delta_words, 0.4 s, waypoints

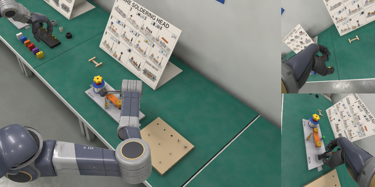R -53 999 841, 0 100 0, -5 0 100, 31, tips 15 24 125, 24 70 126, 6 70 126, -10 41 66, -22 39 59. L -443 904 1166, 0 100 -1, -53 -1 -85, 48, tips 15 -15 124, 24 -78 125, 6 -78 125, -10 -40 66, -21 -39 60. Base. Camera 1097, 0 74 67, 100 0 0

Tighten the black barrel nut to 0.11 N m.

R right 1 down 1 near 1 ccw 38 open 1t500500500i500501500m500501500r500500500l500500499 L right 0 open 1t500500500i500500500m499500500r500500500l500500500 B500500500
